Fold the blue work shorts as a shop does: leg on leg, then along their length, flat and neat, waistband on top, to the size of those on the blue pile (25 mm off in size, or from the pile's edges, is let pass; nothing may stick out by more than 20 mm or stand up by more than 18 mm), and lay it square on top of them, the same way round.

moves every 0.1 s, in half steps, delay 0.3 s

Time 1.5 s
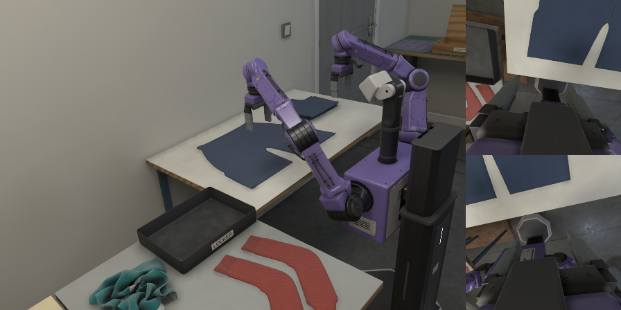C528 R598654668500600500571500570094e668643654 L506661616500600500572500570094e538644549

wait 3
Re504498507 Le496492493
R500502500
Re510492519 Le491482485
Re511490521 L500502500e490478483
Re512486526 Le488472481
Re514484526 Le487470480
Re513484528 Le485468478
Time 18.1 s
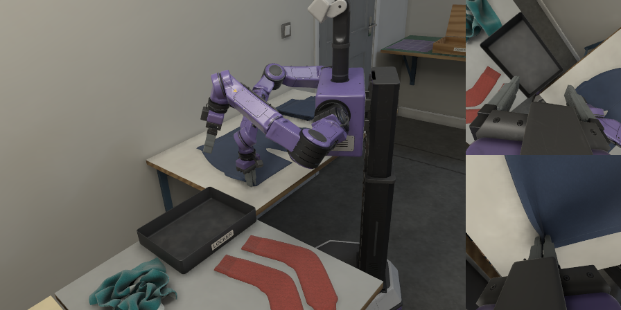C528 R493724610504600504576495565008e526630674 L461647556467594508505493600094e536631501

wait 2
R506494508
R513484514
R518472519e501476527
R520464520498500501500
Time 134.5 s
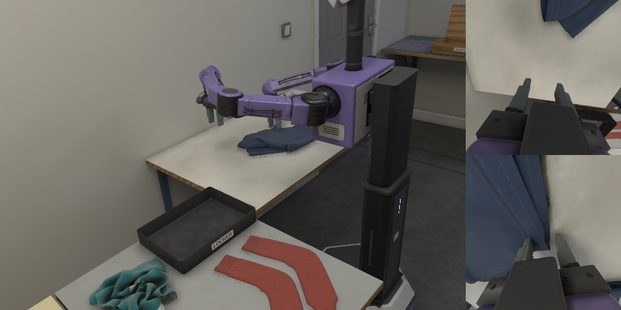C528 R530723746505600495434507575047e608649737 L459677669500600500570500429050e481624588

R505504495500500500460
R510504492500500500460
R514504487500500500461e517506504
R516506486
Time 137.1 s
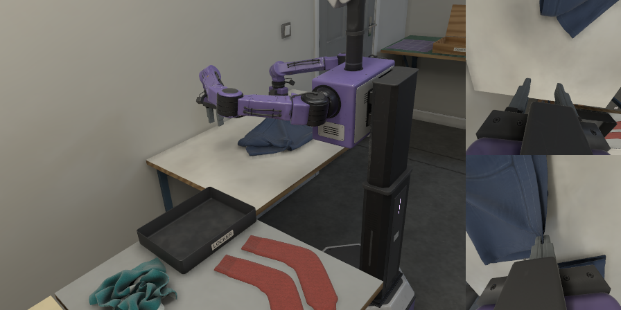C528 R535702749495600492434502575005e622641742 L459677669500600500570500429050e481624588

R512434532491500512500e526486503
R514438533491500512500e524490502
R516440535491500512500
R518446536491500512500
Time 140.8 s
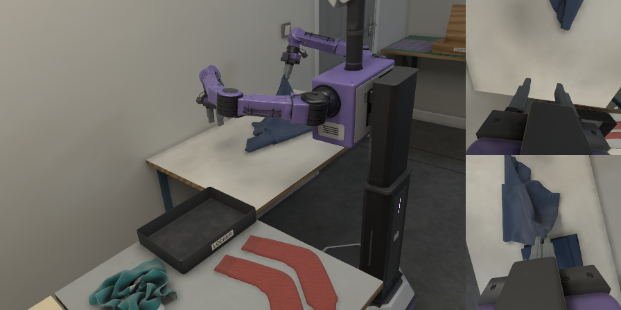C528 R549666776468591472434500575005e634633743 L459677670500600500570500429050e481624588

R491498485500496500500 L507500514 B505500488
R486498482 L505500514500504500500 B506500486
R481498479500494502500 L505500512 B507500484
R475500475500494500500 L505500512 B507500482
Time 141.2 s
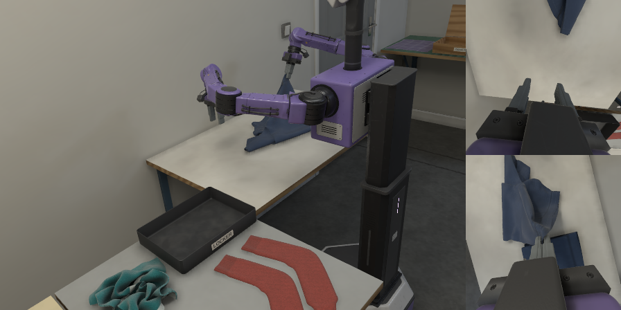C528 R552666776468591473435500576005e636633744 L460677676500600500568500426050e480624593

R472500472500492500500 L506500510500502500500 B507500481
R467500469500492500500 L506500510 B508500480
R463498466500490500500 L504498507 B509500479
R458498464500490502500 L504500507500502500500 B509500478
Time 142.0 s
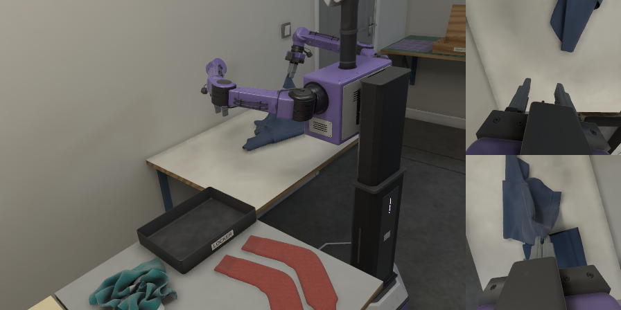C528 R555666778467591473437500577005e640632745 L465677699500600500557499418050e475624614

R447500457500488502500 B510500475
R445498457500488500500 B510500475
R443498456500486500500 B510500475
R443498456500486500500 B510500475
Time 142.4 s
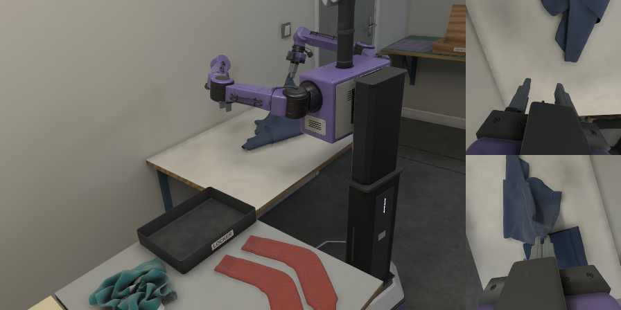C528 R556666778467591473437500578005e641633745 L469677711500600500552499414050e473624627

R445498457502486500500e463506501 B510500475
R445500457501488502500 L500500498 B510500476
R444500459500488502500 L499498498 B509500477
R446498459500488502500 L497498495 B509500478
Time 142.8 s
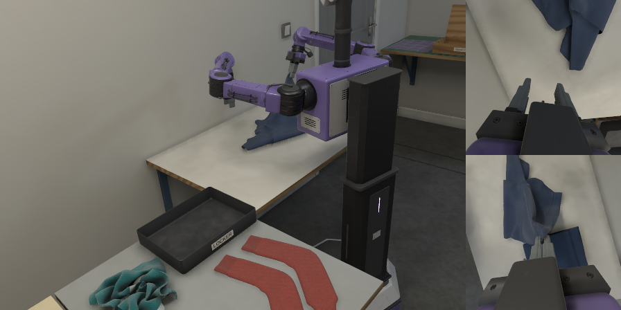C528 R556666778468591473437500578005e642632746 L474677725500600500544499410050e471624640

R446498461500488500500 L495498495502498500500 B508500479
R448498462500488500500 L496500493 B508500481
R451498467500488500500 L494500492 B507500483
R455498468500490500500 L494500492500498500500 B506500484
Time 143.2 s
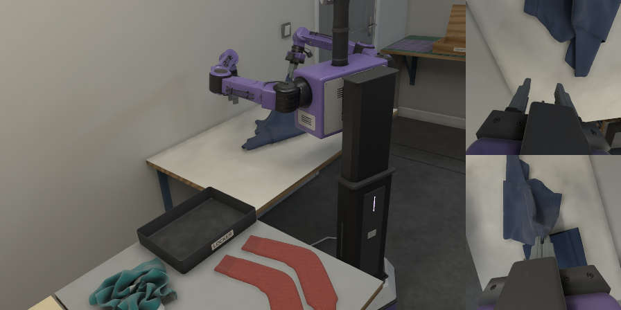C528 R555666778467591473437500578005e642633746 L479677736500600500538499407050e471624651

R458498471500490500500 L494500492 B506500485
R461498474502492500500e471502499 L494498492 B505500487
R465498476502492500500e471508499 L492498492500498500500 B504500490
R468500481500492500500e469508498 L490500491 B503500492
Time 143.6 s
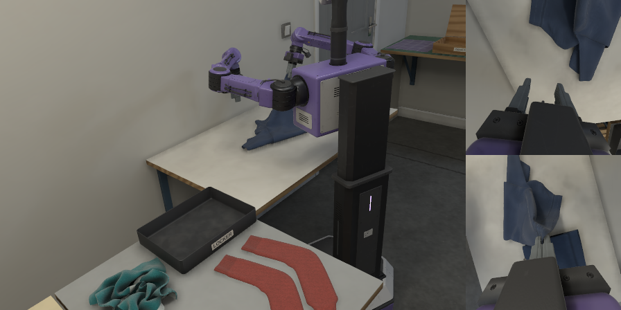C528 R553666777468591473436500577005e640632746 L482677743500600500534500406050e470624659

R471500482e476502498 L488500489500496500500 B503500494
R476498488500494502500 L490498489e492508490 B502500496
R480498491 L490500489e492506490
R485498492 L492500490500498500500
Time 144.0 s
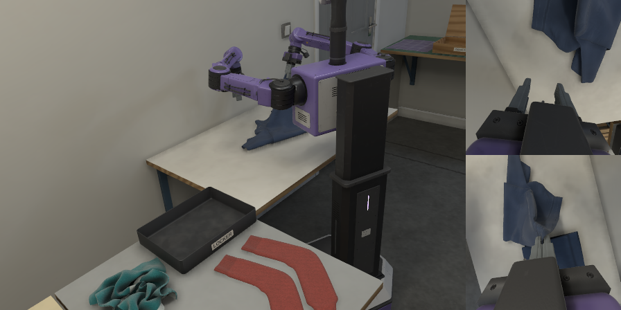C528 R551666776468591472435500576005e638632746 L483677746500600500533500405050e469624663

R487498493500498500500 L492500490
R491498496 L492498492500498500500
R494500499500498500500
hold
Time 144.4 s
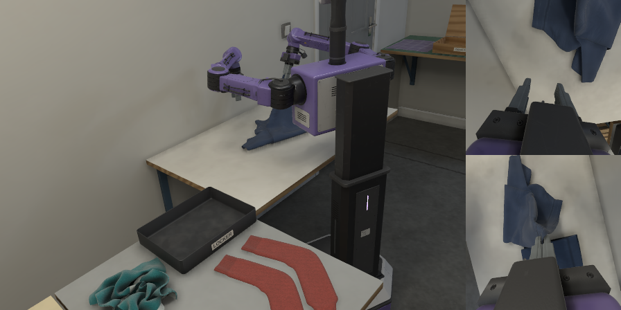C528 R549666775468590472433500575005e636632746 L482677746500600500533500406050e468624663

hold
hold
hold
hold
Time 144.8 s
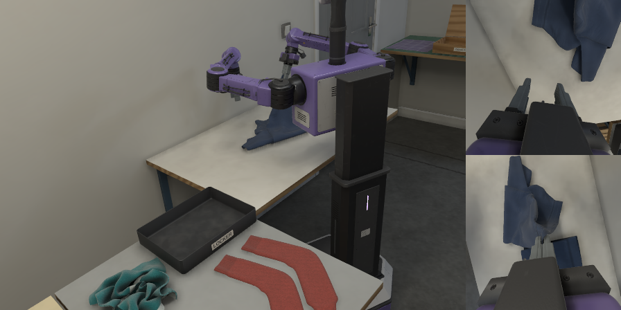C528 R548666775469591471433500574005e634632746 L481677745500600500534500406050e467624662

L517506515
L535512532498502500500
L555524549499504498500
L567532561499504498500
L572542564499504498500e556524572
L574548565499504498500
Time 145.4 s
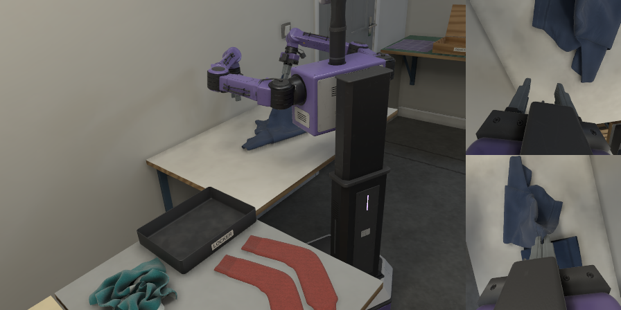C528 R547666774469591471433500574005e634632746 L483678747500600500534500406050e469624664

L571560562499504498500
L568568557499504498500
L559574550499502498500
L551580542499502498500
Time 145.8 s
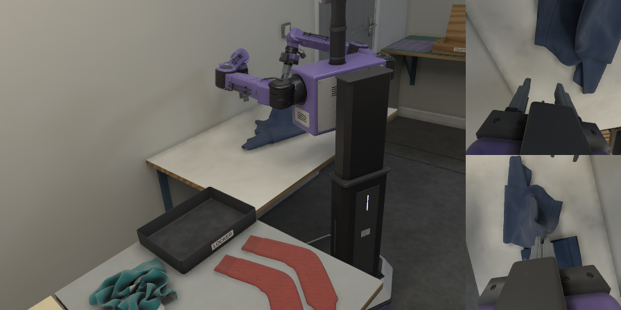C528 R548666775469591471433500574005e634632746 L492683755502600498532498405050e477627675

L540584531e551548534
L531588523499500498500e548552529
L523592514e542554523
L518592511499500498500
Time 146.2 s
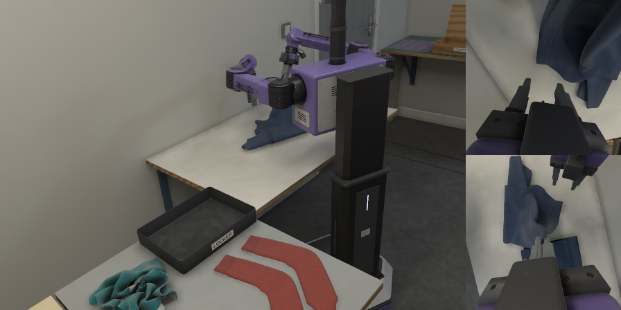C528 R548666775469591471433500574005e634632746 L503693764503600497530496405050e488632684

L513586507
L510576502
L504552501
hold
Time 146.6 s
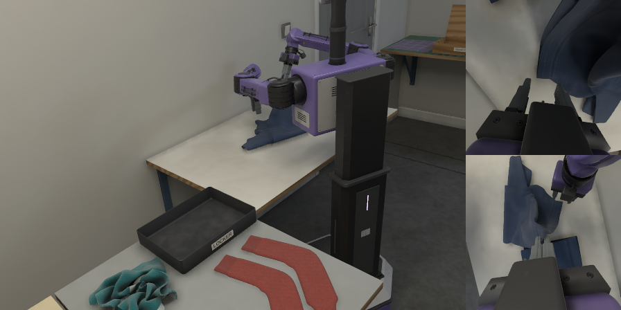C528 R548666775469591471433500574005e634632746 L508709768505600495530494405050e495641688

L500510500
hold
hold
hold
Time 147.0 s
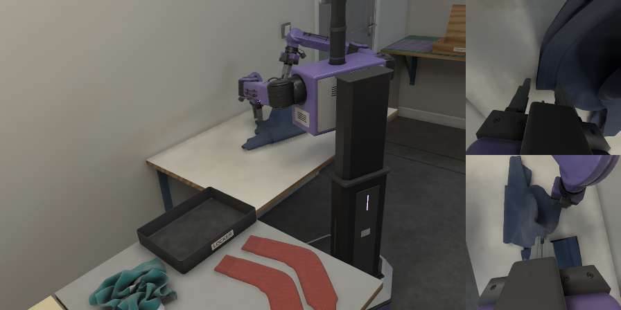C528 R548666775469591471433500574005e634632746 L509719768505600495530494405050e499645689

hold
hold
L498500500
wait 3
L502510500
L504520501
L504526501
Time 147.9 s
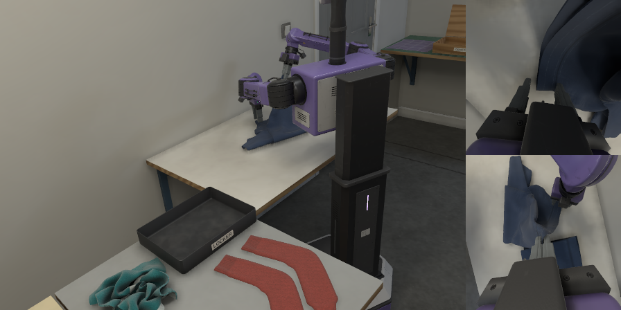C528 R548666775469591471433500574005e634632746 L509719768505600495530494405050e499646689

L504526501
L504520501
L502516500
hold
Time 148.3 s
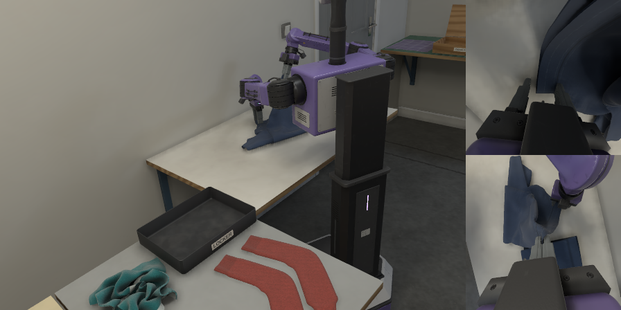C528 R548666775469591471433500574005e634632746 L509722768505600495530494405050e500647690

hold
hold
hold
L504504493500500500460
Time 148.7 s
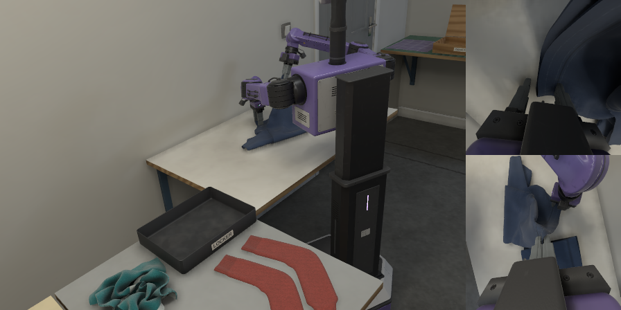C528 R548666774469591471433500574005e634632746 L510724769505600495530494405050e502648690

L506504483500500500460
L508504477500500500467
L506506475
L506506477e469504484
L505506481
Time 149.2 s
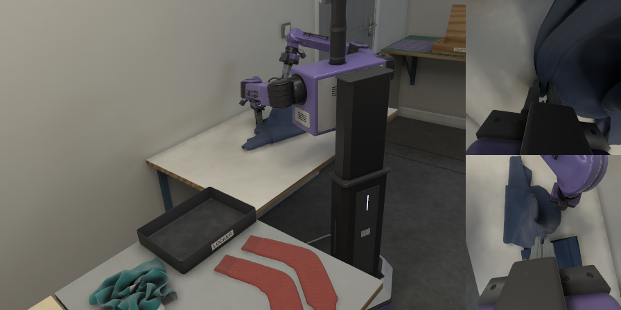C528 R548666774469591471433500574005e634632746 L510724768504600495530494405018e500648690

L503506486
hold
hold
hold
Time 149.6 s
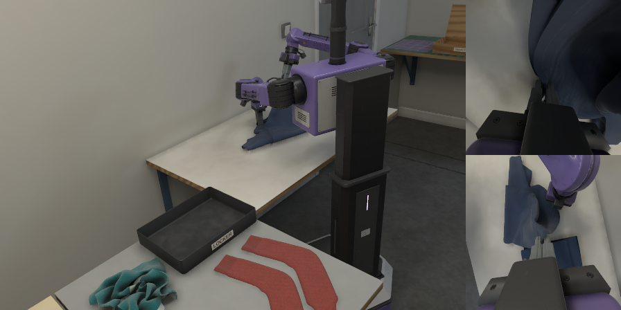C528 R548666775469591471433500574005e634632746 L511724765504600496530495405011e495647687

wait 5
R500496500 L501504496
R500486500e500488500 L501494496e500490500
R500470500e500470500 L500476498e502474500
R500450500e500450500 L500456498e502452500
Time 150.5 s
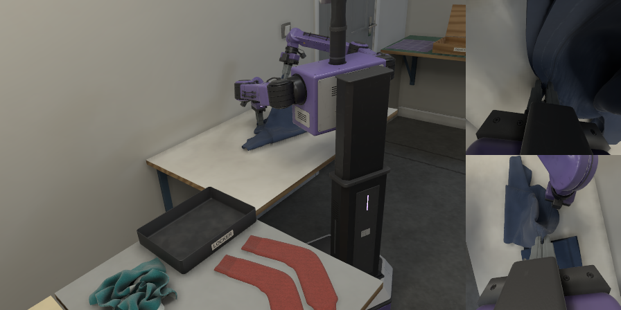C528 R548666775469591471433500574005e634632746 L511724764504600496530494405011e494647687

R500434500e498436500 L500434500e500438500
R500422498e498430500 L502424499e496428501
R500428498e498434500 L500428498e498434500
R500436500e500438500 L500436498e500438500
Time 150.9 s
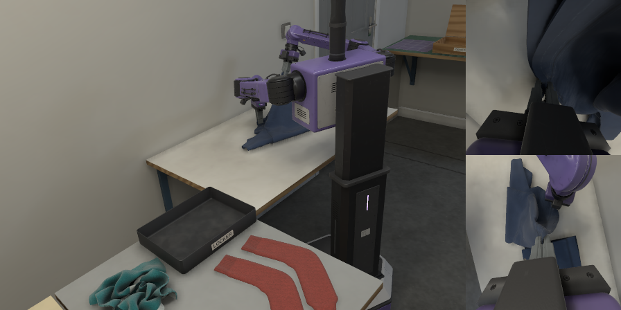C528 R547661775469591471433500574005e634628746 L511720764505600495530494405011e494644687

R500442500e500440500 L500440500e502442500
R500448500e500444500 L500448500e504444501
R500462500e502456500 L500462500e506456501
Re500478500
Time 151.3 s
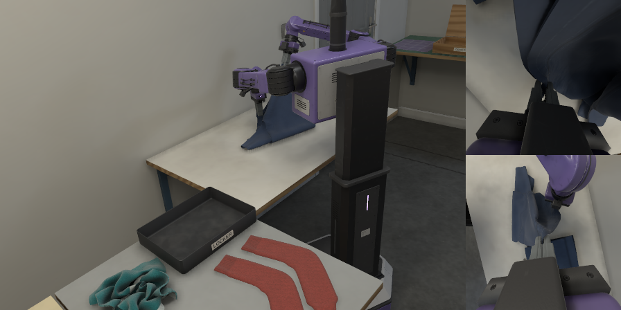C528 R547650775469591471433500574005e634618746 L511709763504600495530494405011e494633686

hold
hold
hold
hold
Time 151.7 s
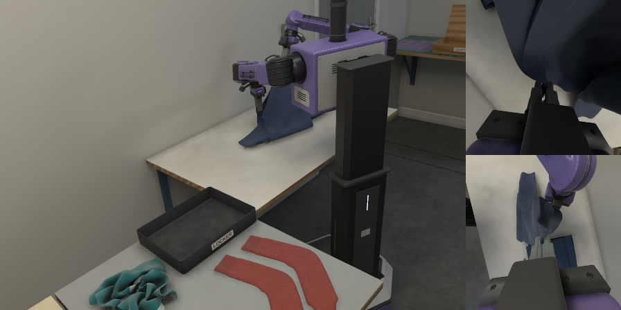C528 R548644774469591471433500574005e634610746 L511703763505600495530494405011e494626687

R502496499
hold
hold
hold
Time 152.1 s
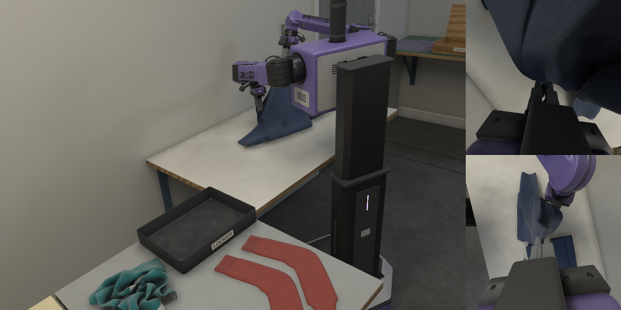C528 R547644775469591471433500574005e634610746 L511703764505600495530494405011e494626686

hold
hold
hold
hold
hold
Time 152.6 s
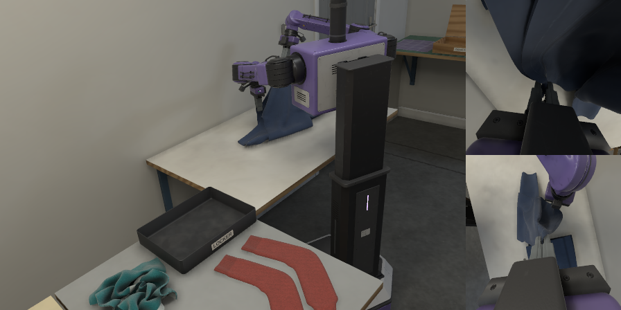C528 R548644775469591471433500574005e634610746 L511703764505600495530494405011e494626686

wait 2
R501494496502502500500 L497486495502500500500
R501488494506504501500 L492474490504500501500
R502484492508504500500 L487460484506498501500
R502480490510506501500 L485454480508498502500
R503478488510506501500 L483446477509498504500
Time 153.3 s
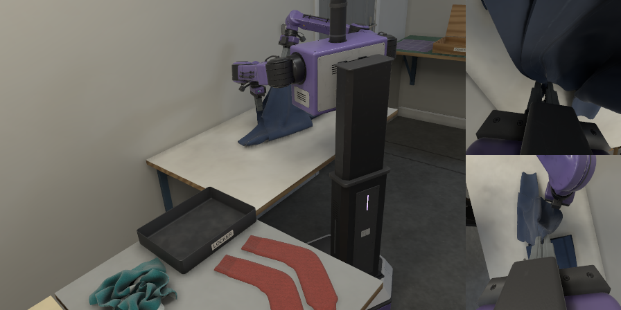C528 R548644775469591472433500574005e635610746 L511702763504600496530495405011e494626686

R501476488512506501500 L481444477509498504500
R503474488512508501500 L480438474509498504500
R503472488512508501500 L478436474509498504500
R503472486512508501500 L476432471511498505500
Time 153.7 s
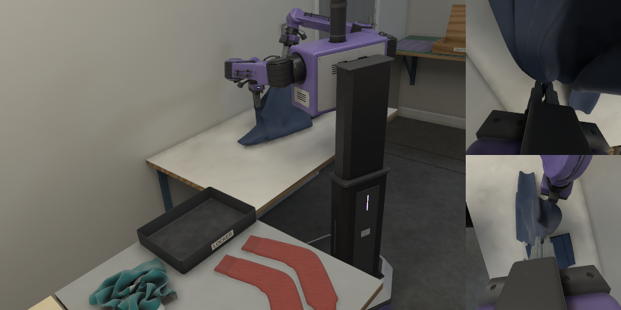C528 R548641773468592478435496576005e637609746 L509695761503600500531500405011e486621682

R503470486514508502500 L477428469513498505500e452462455
R504468485516508502500 L475424469513498505500e453462449
R504468485516510502500 L475422469513498505500e457466450
R504466485516510502500e519486499 L473420468513498505500
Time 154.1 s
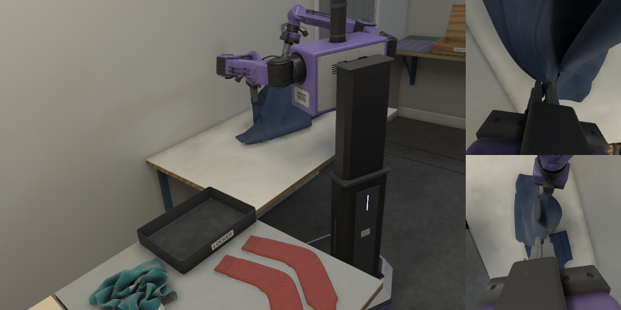C528 R548637771466593485439490578005e641606746 L505685756500600506532506405011e478614676

R504466485516510502500 L474420466513498505500
R506464485516510502500 L472416466515498506500
R506464485518510501500 L472414466515498506500
R504462483518510501500 L472414464515496508500
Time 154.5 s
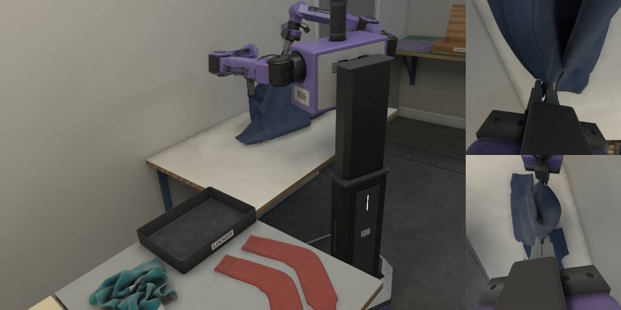C528 R549632769465594495443483580005e645603746 L501673752497599514533514407011e471609668

R504462483518510501500 L472414464515496508500
R504462483516510502500 L470412463515496508500e476472440
R504462483516512502500 L470412465515498506500e478478441
R504464483516512502500 L470412465515498506500e480482441
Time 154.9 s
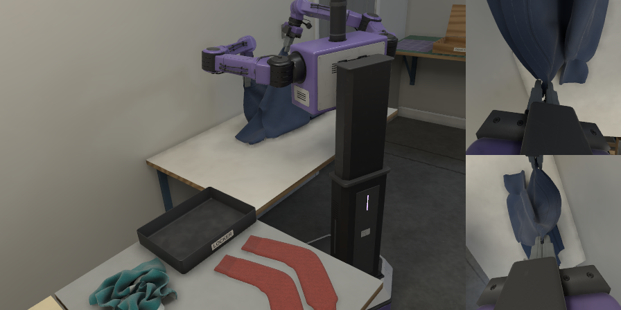C528 R549627767465593505447476581005e647600745 L497661747494597522533522408011e465603659

R504464483518510501500 L472414466515498506500e484478442
R506464483518510501500 L472414464513496505500e487482447
R506464483518510501500 L472414464513496507500
R506464485516510502500 L474416466513496507500
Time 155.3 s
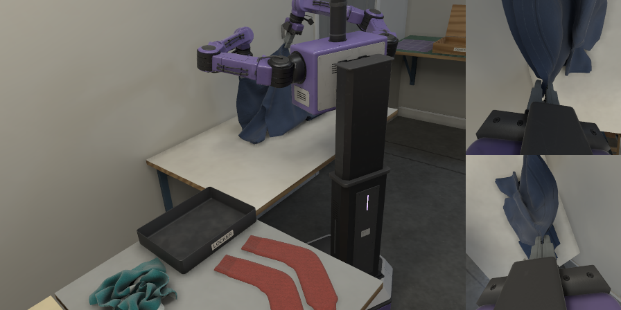C528 R550621764465592517453467582005e649596744 L492646741489595531534532412011e462598649

R506464485516510502500 L474418466515498508500
R506466485516510502500 L475422469513498505500
R506466485516510500500 L475422469513498505500
R504468485516510500500e498478493 L475424469513498505500
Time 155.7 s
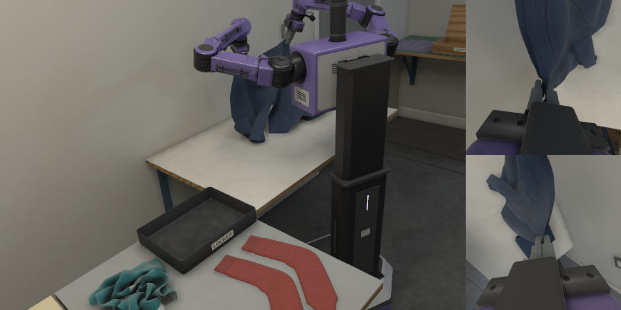C528 R551616762465590526456460581005e650592743 L488634736486592537534539415011e460596641

R503470486514508502500 L476428471513498505500
R503470486514508502500 L478432472511498505500
R505472489512508501500 L480436474511498505500
R505474489512506501500 L481440477509498504500
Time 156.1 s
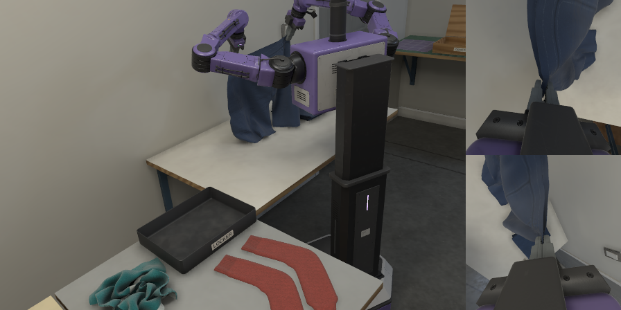C528 R552611759467587536461453579005e650587742 L484622731483589543534547418011e459593634

R505476489512506501500 L483444477509498504500
R503478488510506501500 L485450480509498504500e499502481
R502480490508506500500 L486456482509498504500
R502486492506504500500 L489470487
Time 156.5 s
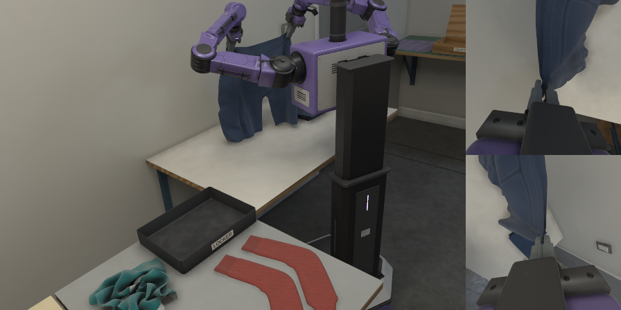C528 R552606757468584544465446577005e650584741 L480610726480585549533553422011e459592628

hold
hold
hold
L502498500
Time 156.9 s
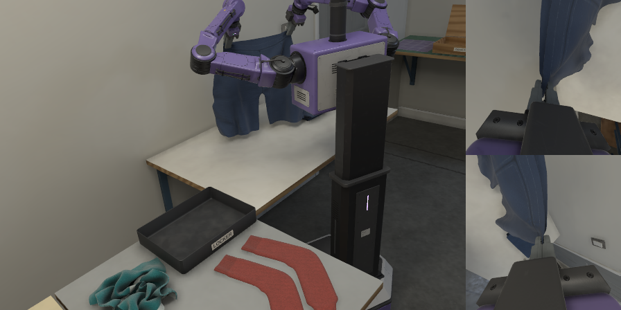C528 R553603756469582549467443575005e650581740 L478604724477582552533557425011e458592625

hold
hold
hold
hold
